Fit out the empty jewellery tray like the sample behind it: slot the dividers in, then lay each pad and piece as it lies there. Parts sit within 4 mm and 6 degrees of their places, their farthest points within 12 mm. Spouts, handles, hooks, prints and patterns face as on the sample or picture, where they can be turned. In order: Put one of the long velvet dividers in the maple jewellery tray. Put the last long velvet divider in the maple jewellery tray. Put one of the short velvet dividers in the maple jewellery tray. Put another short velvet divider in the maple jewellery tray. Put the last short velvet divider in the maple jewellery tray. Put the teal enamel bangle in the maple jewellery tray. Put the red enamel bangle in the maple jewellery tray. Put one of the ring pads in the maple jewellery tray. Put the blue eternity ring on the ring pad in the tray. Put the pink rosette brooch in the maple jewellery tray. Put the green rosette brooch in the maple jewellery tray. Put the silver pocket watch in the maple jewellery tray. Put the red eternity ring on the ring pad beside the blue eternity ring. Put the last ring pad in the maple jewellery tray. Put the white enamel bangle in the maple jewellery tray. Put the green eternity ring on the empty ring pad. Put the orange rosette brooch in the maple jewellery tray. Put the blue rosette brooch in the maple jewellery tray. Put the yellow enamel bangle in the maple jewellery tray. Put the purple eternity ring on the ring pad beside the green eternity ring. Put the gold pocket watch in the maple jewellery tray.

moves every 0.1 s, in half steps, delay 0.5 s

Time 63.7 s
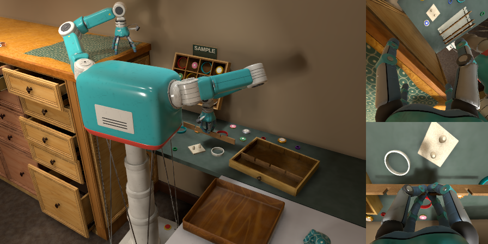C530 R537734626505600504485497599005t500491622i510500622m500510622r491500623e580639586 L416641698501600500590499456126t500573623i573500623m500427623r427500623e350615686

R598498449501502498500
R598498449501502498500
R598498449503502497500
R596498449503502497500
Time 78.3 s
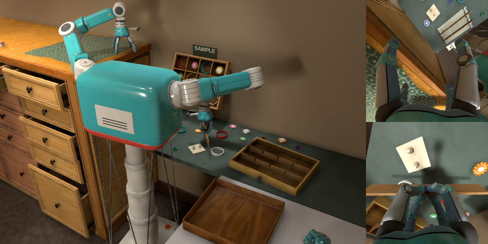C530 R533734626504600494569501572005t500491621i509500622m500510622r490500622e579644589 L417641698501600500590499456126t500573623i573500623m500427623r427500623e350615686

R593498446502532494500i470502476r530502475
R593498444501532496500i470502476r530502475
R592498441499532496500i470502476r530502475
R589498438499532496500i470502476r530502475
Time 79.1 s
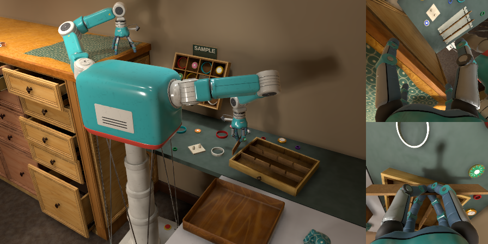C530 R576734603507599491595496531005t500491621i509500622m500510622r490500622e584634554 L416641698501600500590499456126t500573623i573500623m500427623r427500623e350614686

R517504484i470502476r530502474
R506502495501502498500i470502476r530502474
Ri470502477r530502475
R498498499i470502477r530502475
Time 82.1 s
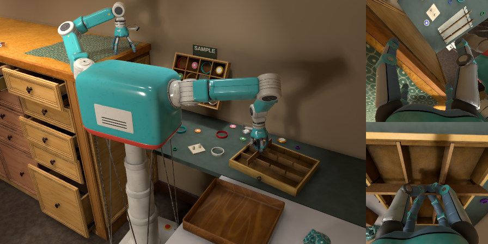C530 R595739591511599489599490510006t500491622i509500622m500510622r490500622e583635547 L416641698501600500590499456126t500573623i573500623m500427623r427500623e350614686

R502492501501500502500i470503476r530503474
R502484501504500507500i470503477r530503475
R502482499504500507500i470503477r530503475
R502482494504500507500i470503476r530503475
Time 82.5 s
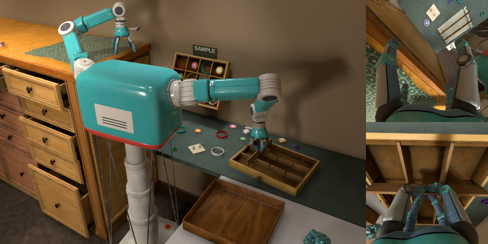C530 R595739591511599489599490510006t500491622i509500622m500510622r490500622e583635547 L416641698501600500590499456126t500573623i573500623m500427623r427500623e350614686

R500486494i470503476r530503475
Ri470503476r530503475
Ri470503476r530503475
Ri470504476r530503475
R499498498502502501500i470504476r530503475
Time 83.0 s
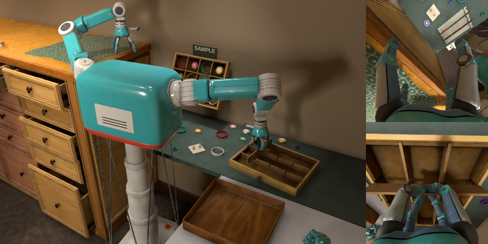C530 R595737591506599491599495510006t500491622i509500622m500510622r490500622e583633544 L417641698501600500590499456126t500573623i573500623m500427623r427500623e350614686

Ri470504476m501469474r530503475
R499496498500500500500i470504476m501469474r530503475
Ri470504476m501469474r530503475
Ri470504476m501469474r530503475
R500498500t500517488i470504476m501469474r530504475
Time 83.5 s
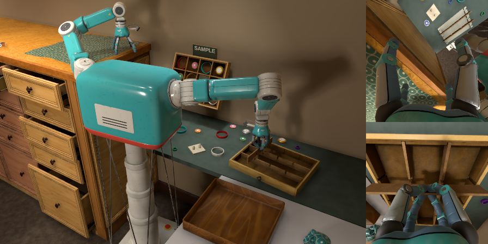C530 R595736591505600492599496510006t500491622i509500622m500510622r490500622e582633544 L417641698501600500590499456126t500573623i573500623m500427623r427500623e350614686

Ri470504476m501469474r530504475
R499502498495498496500i470504476m501469474r530504475
R499506498488498492500i470504476m501469474r530504475
R498508499488498492500i470504476m501469474r530504475
R498508499i470504476m501469474r530504475
R498508499498498501500i470504476m501469474r530504475
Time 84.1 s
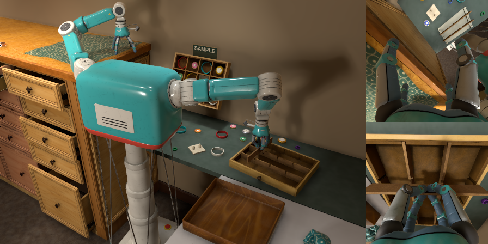C530 R595736591505600492599496509006t500491622i509500622m500510622r490500622e582633544 L416641698501600500590499456126t500573623i573500623m500427623r427500623e350614686

R496506501498496501500i470504476m501469474r530504475
R495502503500494500500i470504476m501469474r530504475
R499502502501498498500i470504476m501469474r530504475
R506502502503502497500i470504476m501469474r529504476
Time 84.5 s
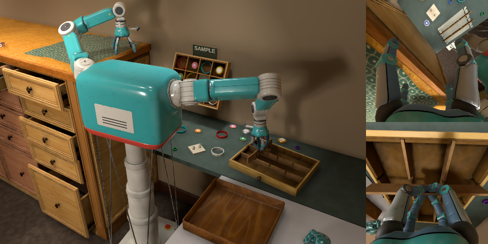C530 R595738591509599486599492511006t500491622i509500622m500510622r490500622e583635547 L417641699501600500590499456126t500573623i573500623m500427623r427500623e350614686

R504504499506502495500i470504477m501469474r529504476
R500506500508500494500i470504477m501469474r530504476
R497504503507502496500i470504476m501469473r530504475
R494502507504508499500i470504476m501469473r530504475
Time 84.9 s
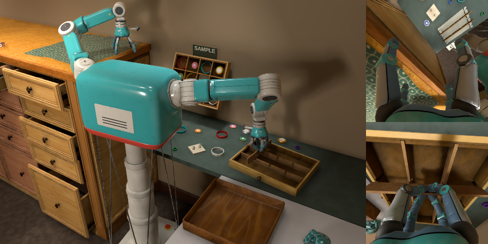C530 R594739591509598485599493514006t500491622i509500622m500510622r491500622e584635548 L417641698501600500590499456126t500573623i573500623m500427623r427500623e350614686

R498502501505506504500i470504476m501469473r529504475
R501502498510498509500i470504476m501469473r530504475
R503504497511496512500i470504476m501469473r530504475
R503506497508498509500i470504476m501469473r530504475
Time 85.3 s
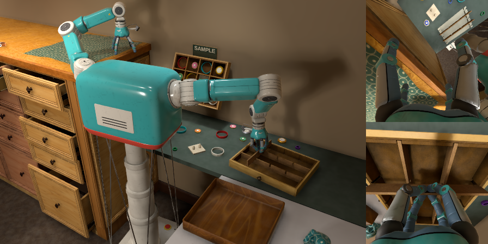C530 R594740591512599489599489512006t500491621i509500622m500510622r490500622e583636547 L416641698501600500590499456126t500573623i573500623m500427623r427500623e350614686

R501508498505500506500i470504476m501469473r530504475
R500510500503502505500i470504476m501469473r529504475
R500510500i470504476m501469473r530504475
R500508500501500502500i470504476m501469473r530504475
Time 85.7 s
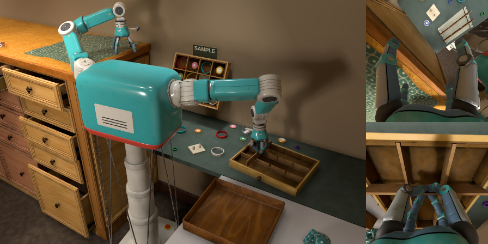C530 R595742591507600494599493511006t500491622i509500622m500510622r490500622e583636545 L416641698501600500590499456126t500573623i573500623m500427623r427500623e350614686

R500508500i470504476m501469473r530504475
R498510499i470504476m501469473r530504475
R498510499i470504476m501469473r530504475
R498510499i470504476m501469473r530504475
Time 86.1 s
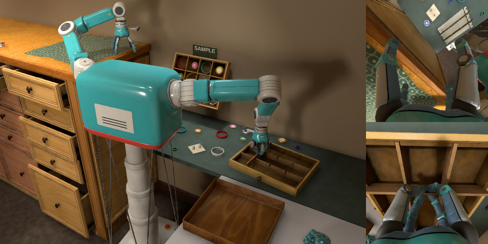C530 R595744591504600497599497510006t500491621i509500622m500510622r490500622e583637545 L416641698501600500590499456126t500573623i573500623m500427623r427500623e350614686

R498506499i470504476m501469473r530504475
Ri470504476m501469473r530504475
Ri470504476m501469473r530504475
Ri470504476m501469473r530504475
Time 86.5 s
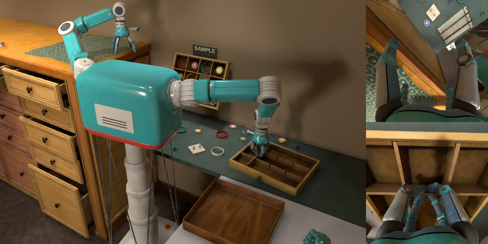C530 R595746591503600497599497510006t500491621i509500622m500510622r490500622e584638546 L417641698501600500590499456126t500573623i573500623m500427623r427500623e350614686

Rt500514490i474504480m501472478r526502480
Rt500506496i488502493m501487492r512502493
R498498499t500499500i501500500m500501500r499500500
Rt500498500i502500500m500502500r498500500
Rt500497500i503500500m500503500r497500500
Rt500497500i504500500m500503500r497500500
R500498500
hold
Ri501500500
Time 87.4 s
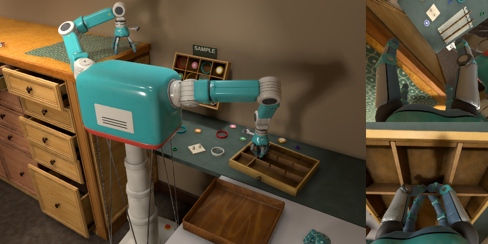C530 R595747591503600497599497510009t500490622i510500622m500512622r488500623e584638547 L416641698501600500590499456126t500573623i573500623m500427623r427500623e350614686

hold
R498482499
R498464501
R481452515500492500500
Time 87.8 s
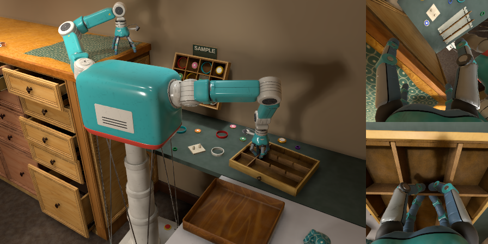C530 R595747591503600497599497510015t500486622i514500622m500515623r485500623e584639547 L416641698501600500590499456126t500573623i573500623m500427623r427500623e350614686

R457448533500484500500t500499500i502500500
R437462546500476500500t500498501m500501500r499500500
R421478556499472502500t500498501r498500500e506502535
R410490557499470502500t500498501i502500501e508510550
R407496554499468502500m500501501e507514560
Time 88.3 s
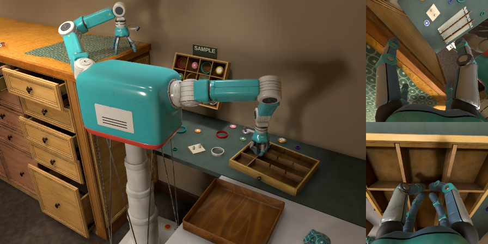C530 R593741592503600497599497512016t500486622i514500622m500515623r485500623e583635545 L417641698501600500590499456126t500573623i573500623m500427623r427500623e350614686

R406498550499468502500
R406498545499468502500t500499500
R402498542499468502500
R401496540501468502500
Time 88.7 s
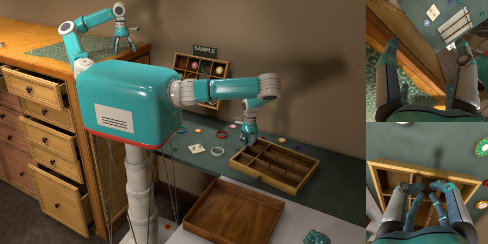C530 R577736604503600498595498532018t500484623i516500623m500516623r484500623e584635551 L417641698501600500590499456126t500573623i573500623m500427623r427500623e350614686

R400496537502468501500
R401496534500468500500e483524587
R399498531499468502500e475520593
R400498529499468502500e467524592
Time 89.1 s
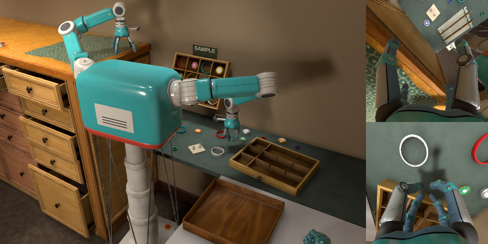C530 R556736615502600498584499554020t500483623i517500623m500517624r483500623e585640566 L417641698501600500590499456126t500573623i573500623m500427623r427500623e350614686

R399496527499468502500
R397496526499468502500
R397498526502468501500
R397498524502468501500
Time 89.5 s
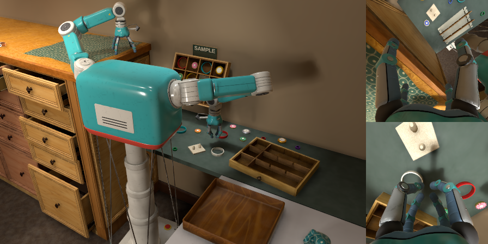C530 R534736623502600499569500573020t500483623i517500623m500517624r483500623e581646584 L416641698501600500590499456126t500573623i573500623m500427623r427500623e350614686

R397498524499468502500
R397498524499468502500e423514578
R397498524499468502500
R397496524502468501500
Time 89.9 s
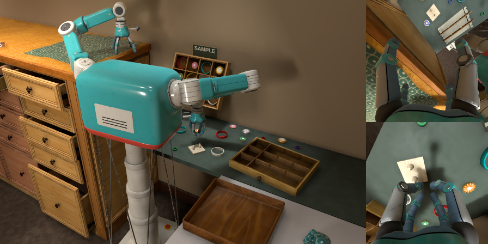C530 R511736629502600499549500587020t500483623i517500623m500517624r483500623e571652604 L416641698501600500590499456126t500573623i573500623m500427623r427500623e350614686

R397496524502468501500
R397498524501468502500
R397498526499468502500
R398498529500468500500e400502536
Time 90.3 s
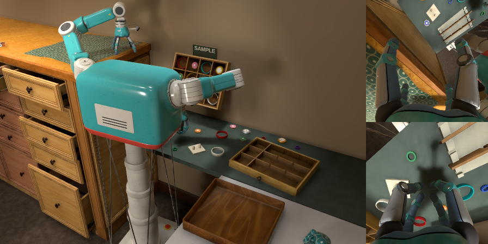C530 R489736635501600499526501597020t500483623i517500623m500517624r483500623e554656621 L416641698501600500590499456126t500573623i573500623m500427623r427500623e350614686

R404500530502470501500
R413504527501474502500
R438512520501480502500
R468520511502488501500
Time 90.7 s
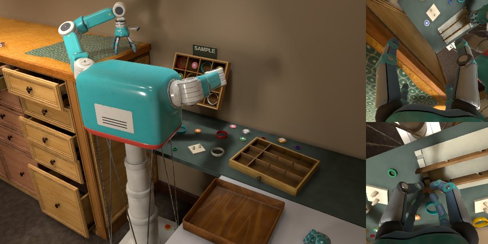C530 R466736641501600499502501600020t500483623i517500623m500517624r483500623e533659632 L417641698501600500590499456126t500573623i573500623m500427623r427500623e350614686

R487518502
hold
R500500500
hold
